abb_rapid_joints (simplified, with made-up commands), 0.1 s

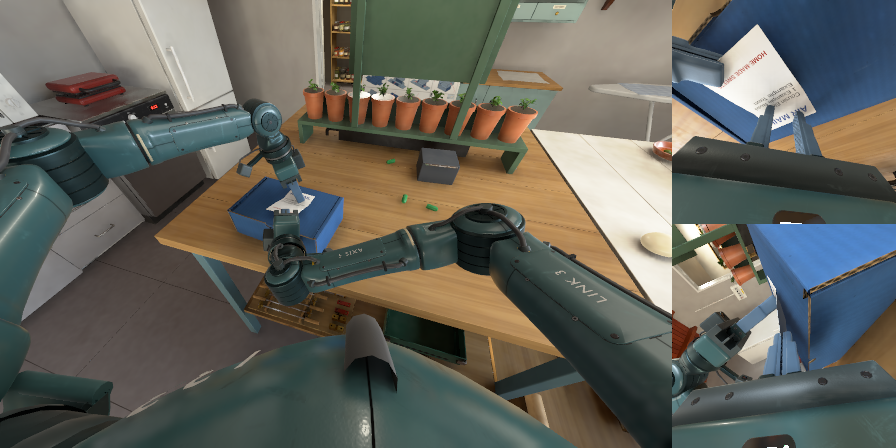R joints 73 -5 -108 94 -7 -83 22, 482 168 104, 93 31 -21, -24 8 -97, 0. L joints 90 35 -94 78 95 -73 -21, 573 159 97, 12 -20 -97, 89 46 1, 27. Torso joints 424. Base. Head 6 46. Camera 108 8 473, 69 7 -72, 10 -99 0
T_ROB_R: MoveAbsJ [73.3,-5.3,-107.5,94.1,-7.5,-83.3,21.7], v10, fine, tool0;
T_ROB_R: g_MoveTo 0.4;
T_ROB_L: MoveAbsJ [90.0,34.8,-93.8,77.5,95.1,-73.5,-20.9], v10, fine, tool0;
T_ROB_L: g_MoveTo 27.4;
Set_torso [423.9];
Set_base [0.0,0.0,0.0];
Set_head [6.0,45.9];

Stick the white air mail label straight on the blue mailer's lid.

T_ROB_R: MoveAbsJ [73.3,-5.3,-107.5,94.1,-7.4,-83.2,21.7], v10, fine, tool0;
T_ROB_R: g_MoveTo 3.6;
T_ROB_L: MoveAbsJ [89.1,34.4,-94.2,76.9,94.7,-72.8,-21.2], v80, fine, tool0;
T_ROB_L: g_MoveTo 27.2;
Set_base [0.0,-0.1,0.0];
